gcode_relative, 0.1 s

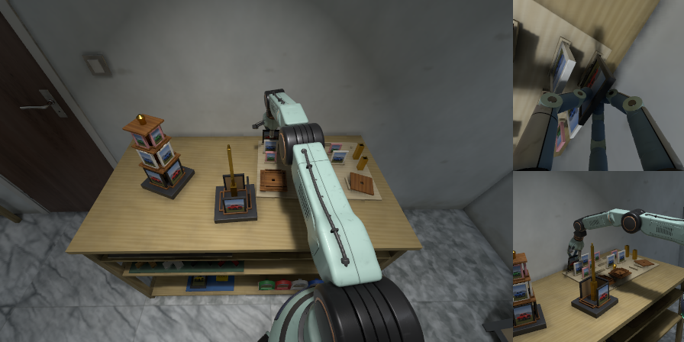R 717 -383 116, 35 -25 -90, 73 -53 43, 4, tips 0 -18 146, 6 2 146, -5 2 146. Base. Head -34 47. Camera 36 165 764, 56 -38 -74, -56 -83 0

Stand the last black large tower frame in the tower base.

G91 G1 X-0.5 Y0.3 Z4.9 A0.0 B0.0 C0.0 S8.1
M100 (index) -1.0 -0.5 -1.0
M100 (middle) 0.6 -0.5 -1.0
